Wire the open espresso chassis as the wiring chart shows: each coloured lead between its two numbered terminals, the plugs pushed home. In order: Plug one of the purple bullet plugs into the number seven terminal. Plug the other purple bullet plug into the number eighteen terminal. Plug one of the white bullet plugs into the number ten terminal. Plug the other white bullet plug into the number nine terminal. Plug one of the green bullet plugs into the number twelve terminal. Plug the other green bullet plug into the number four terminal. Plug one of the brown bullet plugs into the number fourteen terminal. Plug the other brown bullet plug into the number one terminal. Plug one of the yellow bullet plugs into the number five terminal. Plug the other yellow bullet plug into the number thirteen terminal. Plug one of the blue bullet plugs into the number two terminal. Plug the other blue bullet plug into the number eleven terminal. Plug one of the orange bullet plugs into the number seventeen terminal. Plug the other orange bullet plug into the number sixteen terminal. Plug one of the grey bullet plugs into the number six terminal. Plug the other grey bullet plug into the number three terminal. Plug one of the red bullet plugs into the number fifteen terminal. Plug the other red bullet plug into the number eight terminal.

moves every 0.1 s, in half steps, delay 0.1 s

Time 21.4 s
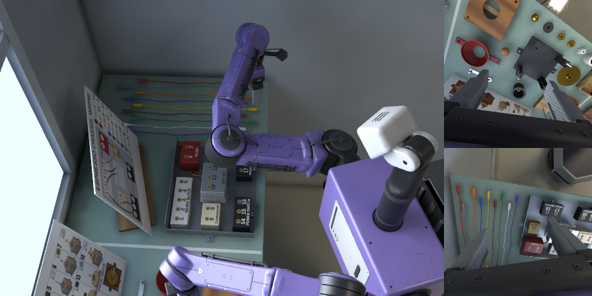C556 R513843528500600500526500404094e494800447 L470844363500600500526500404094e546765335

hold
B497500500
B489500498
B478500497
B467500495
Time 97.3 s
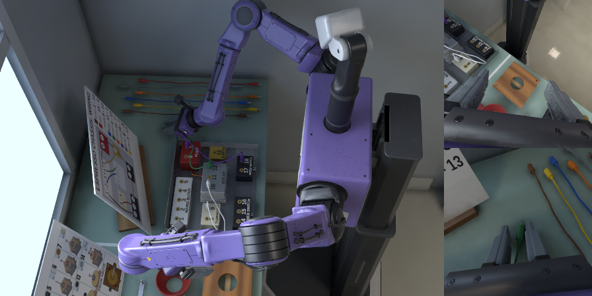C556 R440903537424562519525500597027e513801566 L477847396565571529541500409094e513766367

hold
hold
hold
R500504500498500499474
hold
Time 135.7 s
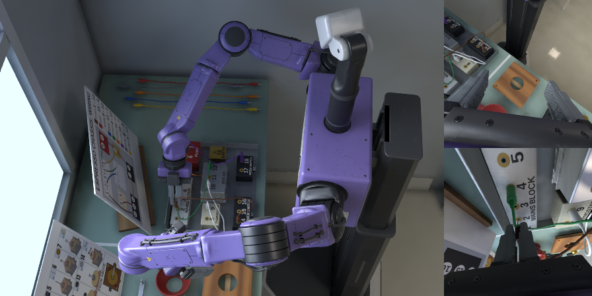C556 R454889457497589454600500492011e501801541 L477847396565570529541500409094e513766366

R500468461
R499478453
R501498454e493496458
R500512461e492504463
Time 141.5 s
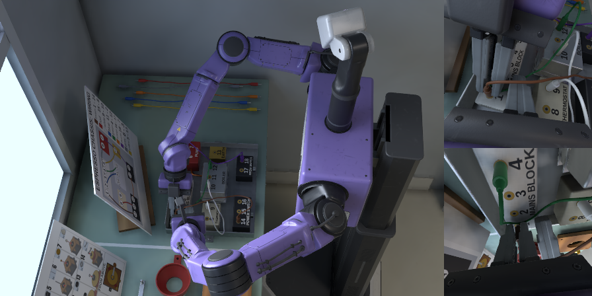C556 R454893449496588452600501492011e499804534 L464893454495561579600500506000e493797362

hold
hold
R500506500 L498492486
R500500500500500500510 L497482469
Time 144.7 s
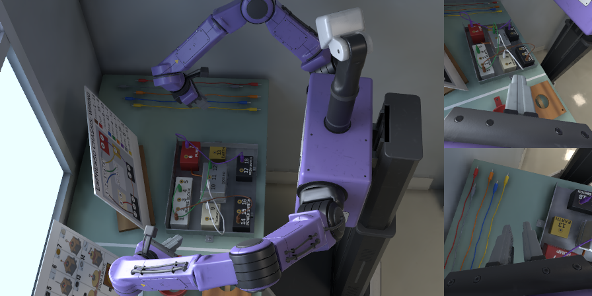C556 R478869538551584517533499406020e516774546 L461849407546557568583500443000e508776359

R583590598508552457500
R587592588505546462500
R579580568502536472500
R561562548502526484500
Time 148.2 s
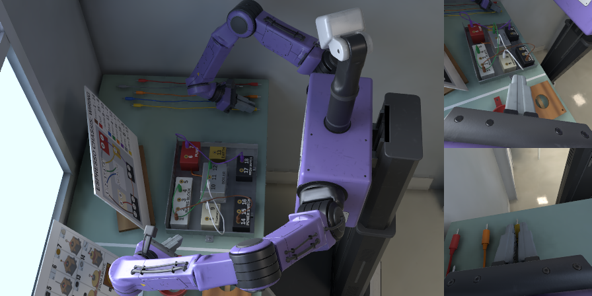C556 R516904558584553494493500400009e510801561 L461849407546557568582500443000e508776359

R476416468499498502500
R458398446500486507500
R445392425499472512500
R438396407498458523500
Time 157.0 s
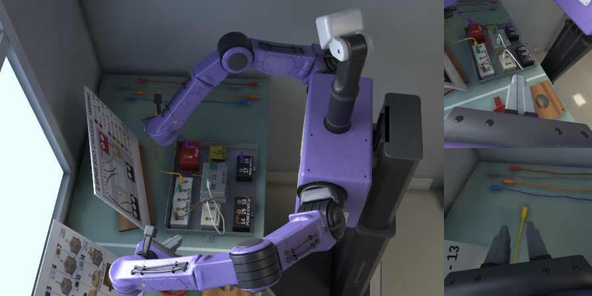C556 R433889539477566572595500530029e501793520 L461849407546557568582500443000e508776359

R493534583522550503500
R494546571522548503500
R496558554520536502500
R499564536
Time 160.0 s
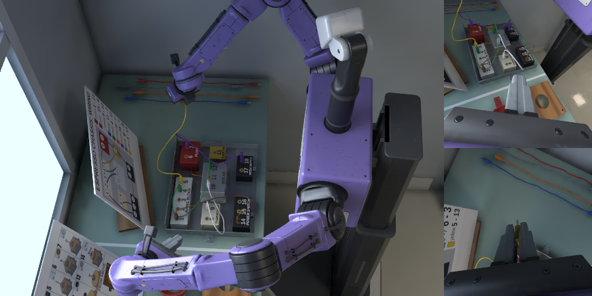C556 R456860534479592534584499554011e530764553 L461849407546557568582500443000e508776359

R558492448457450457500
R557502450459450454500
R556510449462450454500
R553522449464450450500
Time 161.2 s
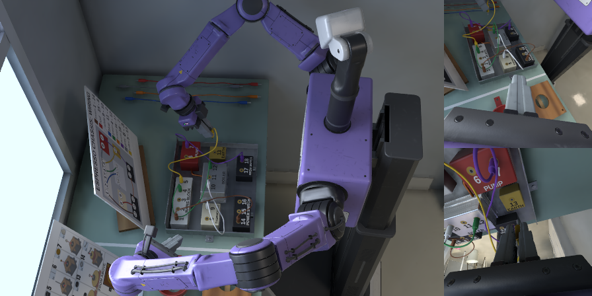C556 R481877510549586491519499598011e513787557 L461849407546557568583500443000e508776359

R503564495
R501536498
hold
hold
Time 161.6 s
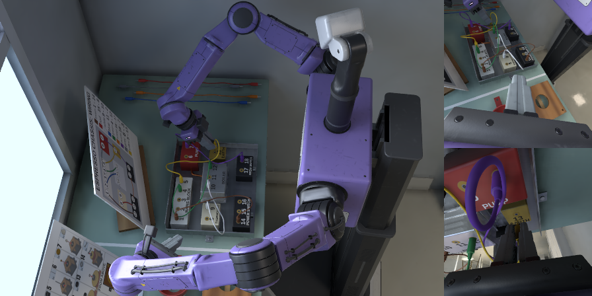C556 R482889509552585492517499599011e508794554 L461849407546557568582500443000e508777359

hold
hold
R499504502498498499500
R500510503
R499516502497500498500
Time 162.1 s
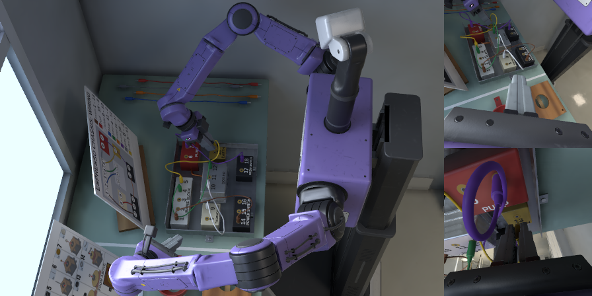C556 R481890509552585492517499599011e508794554 L461849407546557568582500443000e508777359

R502518501498500499500
R500514500
hold
hold
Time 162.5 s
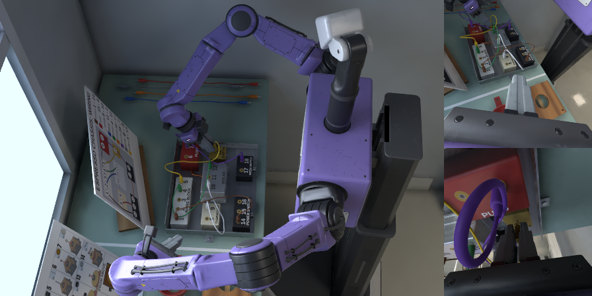C556 R481892509553585491517501599011e507796554 L461849407546557568582500443000e508777359

hold
R502512501
R502522501
R502526501
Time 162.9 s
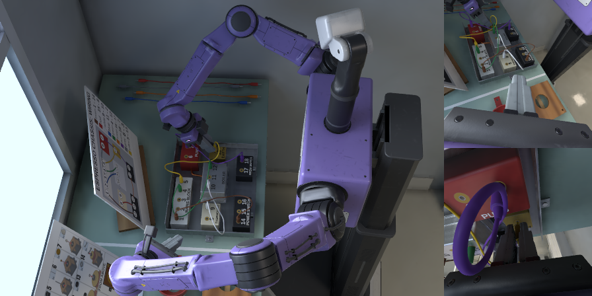C556 R481892509553585491517500599011e507796554 L461849407546557568582500443000e508777359

R502526501
hold
R502520501
hold
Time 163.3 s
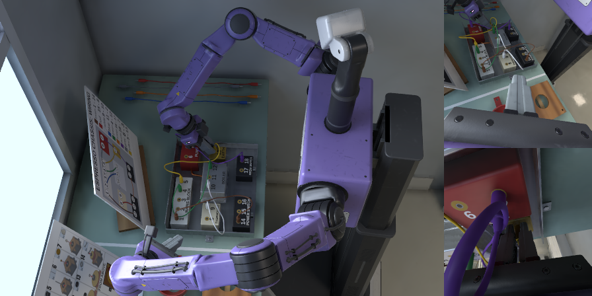C556 R481895509553584491517500599011e506798553 L462849407546557568582500443000e508777359

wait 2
R502506501
R500502500500498500510
R500500500500498500509
hold
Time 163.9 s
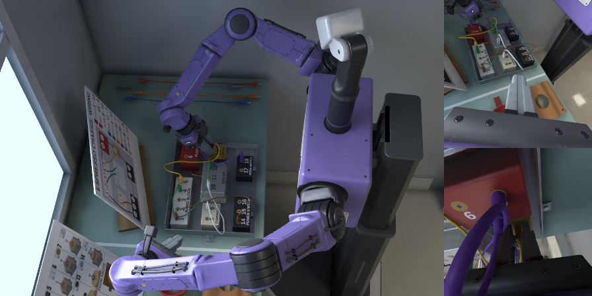C556 R481895509553584491516500599021e506798553 L461849407546557568582500443000e508777359

hold
R500494500
R496486502
R488472504
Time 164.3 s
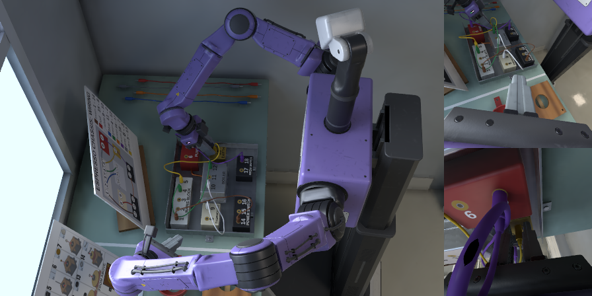C556 R481895509553584491516500599020e506798553 L461849407546557568582500443000e508777359

R474446506500500503500
R460420508501500506500
R449406510504500525500
R443406511508500547500
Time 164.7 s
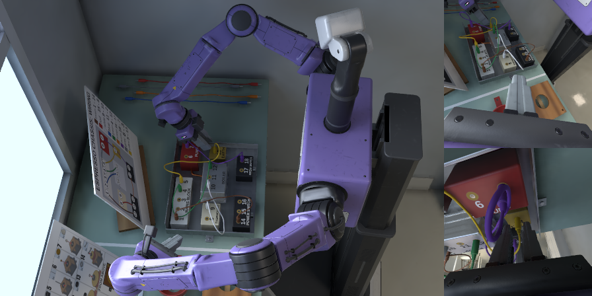C556 R477886510552585491516500599020e507795553 L461849407546557568582500443000e508777359

R444416510511500564500
R447426509513500572500e568414528
R451434507511500574500e569420524
R453440508513500575500
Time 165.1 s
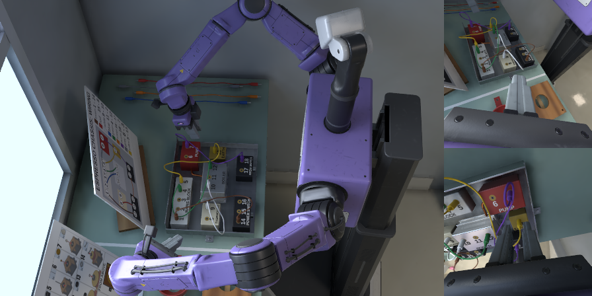C556 R468874511522598497516500599020e515783557 L461849407546557568582500443000e508777359

R455446508513500575500
R455450508512500577500
R458452507510500576500
R459452506510500576500
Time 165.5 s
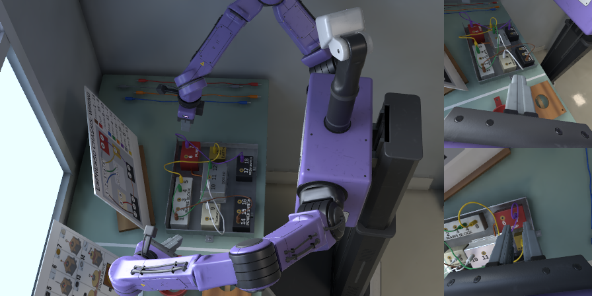C556 R461865513481598504516499599020e526772559 L461849407546557568582500443000e508776359

R459456506510496573500
R458458504509492570500
R459462503507478563500
R460464501502462556500
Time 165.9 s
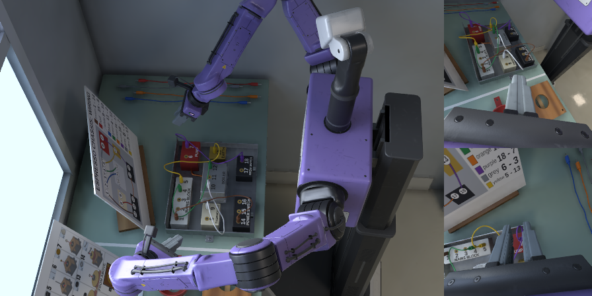C556 R454859514445583508514500599020e533764557 L461849407546557568582500443000e508776359

R463470501498446545500
R466474500497436535500e534536577
R467478501497430522500e532530562
R469482503499426512500
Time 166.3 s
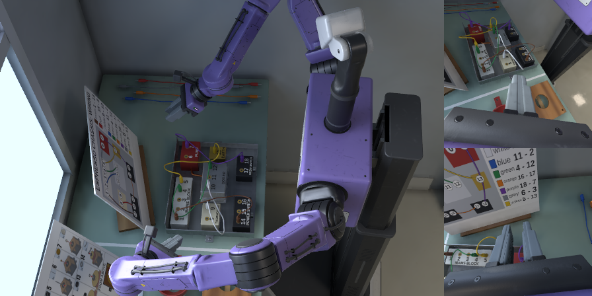C556 R449854514428569493491501600020e538765563 L461849407546557568582500443000e508776359

R470482501499426504500
R470482501500428503500
R470480501499428502500
R472480502499428502500
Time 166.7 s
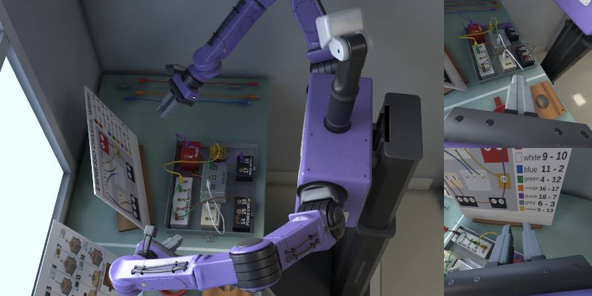C556 R444852514433566465454500589020e540765564 L461849407546557568582500443000e508776359

R470482504499424502500
R469484505500426500500
R463484508500438500500
R462482512500452500500
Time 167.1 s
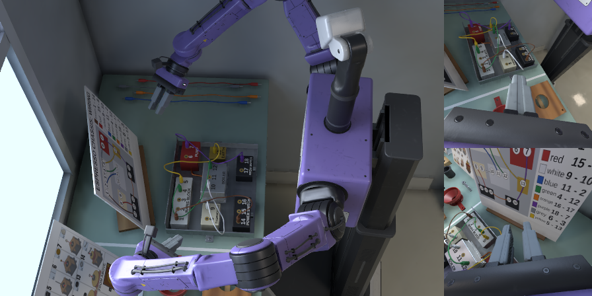C556 R438848514453565440421500561020e534765559 L461849407546557568583500443000e508776359

R485478521500458500500
R516478533499458502500
R549486549497448500500
R569496561497438500500
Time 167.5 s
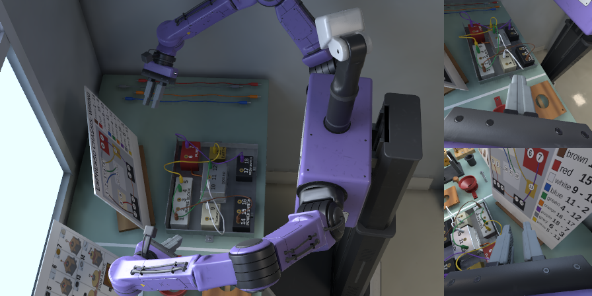C556 R437845518469565430408500540020e528770559 L461849407546557568582500443000e508776359

R579512568497430500500
R580524571497424500500
R580534571496424499500
R579542568496422499500
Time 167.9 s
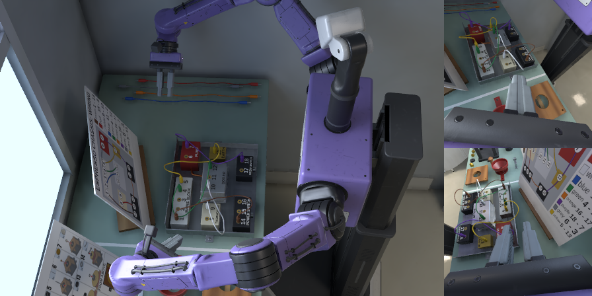C556 R447846527492564423401499510020e527776565 L461849407546557568582500443000e508776359

R578548567496422499500
R576554566496422499500
R576560566497422498500
R574564565497422498500
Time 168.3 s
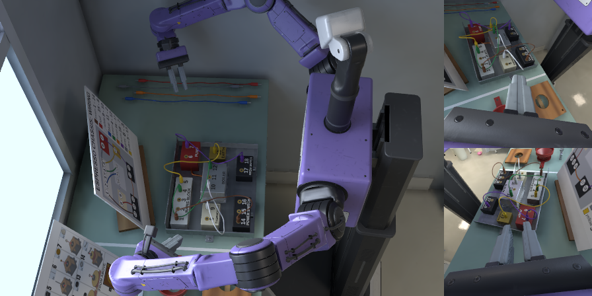C556 R460854538527562426406499465020e522786568 L461849407546557568583500443000e508776359

R573568563498422496500
R568566560498426496500
R549550545498446496500
R529530525
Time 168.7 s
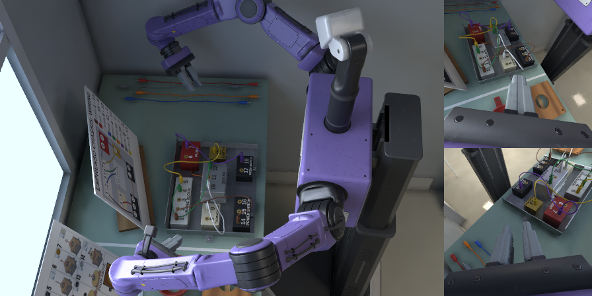C556 R469863547552561440425500434020e516795567 L461849407546557568582500443000e508776359

R513514509498484499500
hold
hold
hold
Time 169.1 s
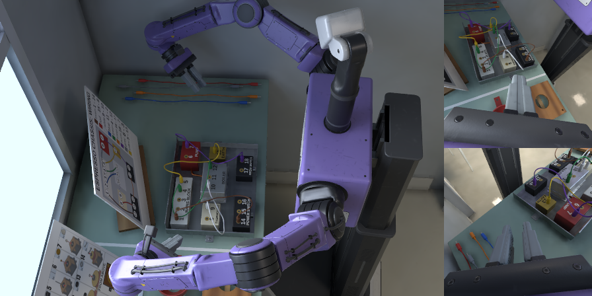C556 R473867551561560447435500424020e514798566 L461849407546557568582500443000e508776359

R519524518498478499500
R540550538498456499500
R555576554500436497500
R561588560500428497500e485542494
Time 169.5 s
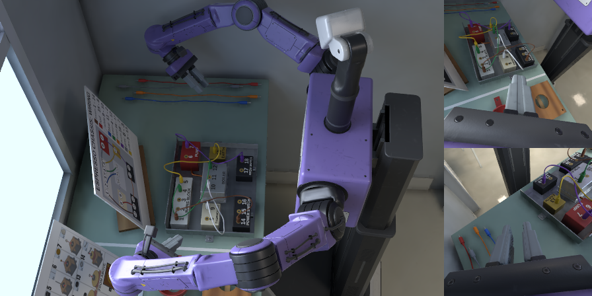C556 R476871554567559455445499416020e513799565 L461849407546557568582500443000e508776359

R562598561500424497500e487546498
R559602559500426497500e492550504
R548592551500438497500
R534576539500454497500
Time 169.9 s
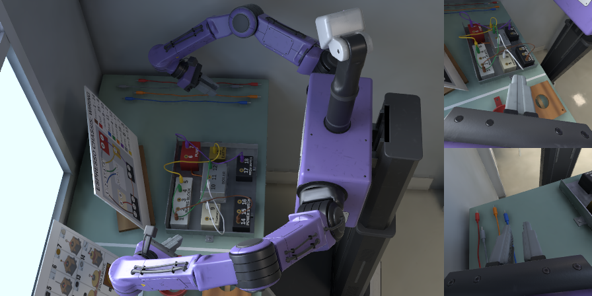C556 R485884562579558481477500403020e511806565 L461849407546557568582500443000e508777359

R520548524500472500500
hold
R504510505502494501500
hold
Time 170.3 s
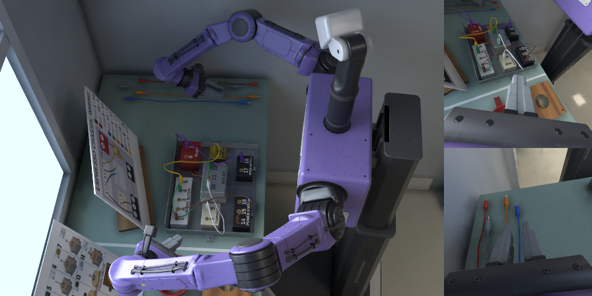C556 R489893567582557497496499400020e510811565 L461849407546557568582500443000e508777359

hold
hold
R521504498500500497500
R544510497501502496500
R576520497500504490500
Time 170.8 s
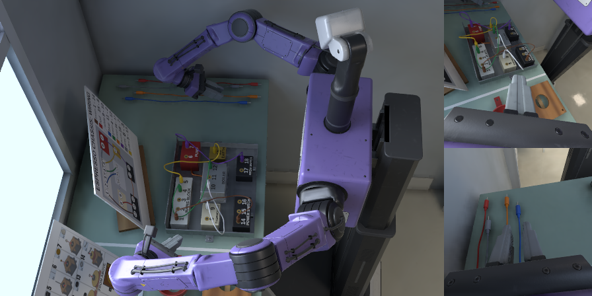C556 R489894567582557498497500400020e511811565 L461849407546557568582500443000e508777359

R593528497500506483500e531500536
R593536497499508480500
R578542496499506480500
R551540497
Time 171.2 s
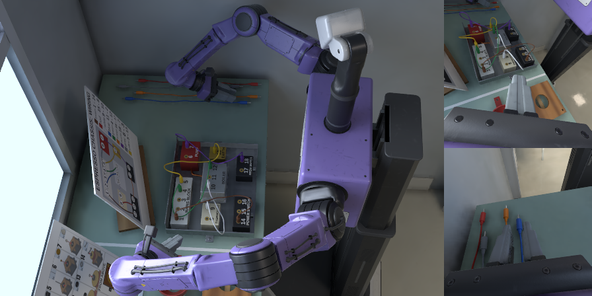C556 R500897566585552496495500400020e514811570 L461849407546557568582500443000e508776359

R528534498499502492500
R513520499
hold
hold
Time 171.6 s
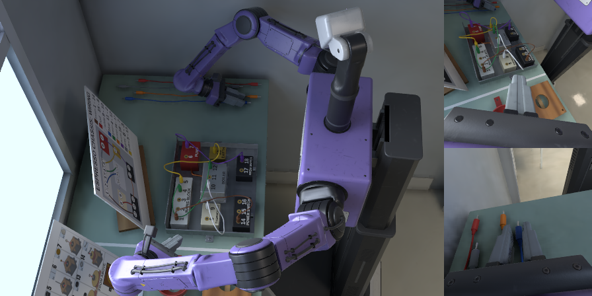C556 R508903566589545494493500400020e515815571 L461849407546557568582500443000e508776359

R500502500
R500502500500500500481
hold
hold
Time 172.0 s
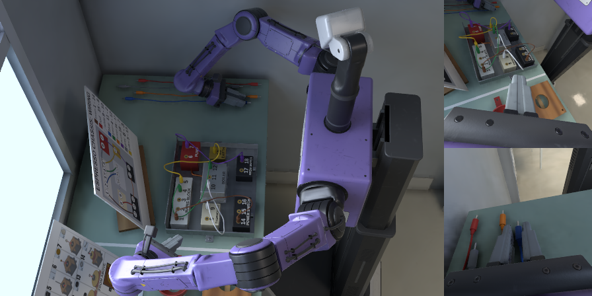C556 R509904566589545494493500400018e514815571 L461849407546557568582500443000e508776359

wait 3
R491492499
R482480495499500504500
R464456482501498516500
R449436464503494527500
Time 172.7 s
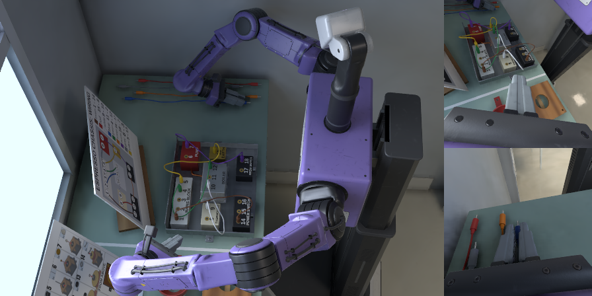C556 R507903566589545494493500400010e514815570 L461849407546557568582500443000e508776359

R437418441502488538500e523416509
R430410419501480547500e527408504
R428406401498474552500e528408498
R429408389497470557500e524412490
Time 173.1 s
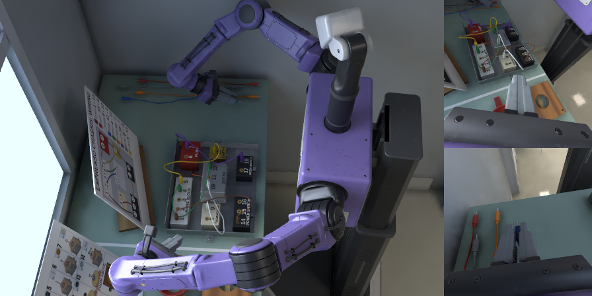C556 R499892558580560499498500400010e517803571 L461849407546557568582500443000e508776359

R432412381494468557500e522422486
R434416375491468557500e519432484
R434420371489466558500e515442482
R436422365486466558500e512450479
